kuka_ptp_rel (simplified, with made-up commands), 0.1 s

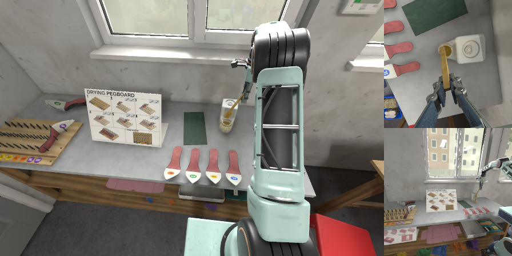R joints -4 48 -16 62 12 71 79, 659 -56 259, 1 -1 -100, 100 0 1, 11. Torso joints 404. Base. Head 6 49. Camera -2 143 757, 66 7 -75, 10 -99 0

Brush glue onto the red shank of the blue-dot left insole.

GRIP(9.0)
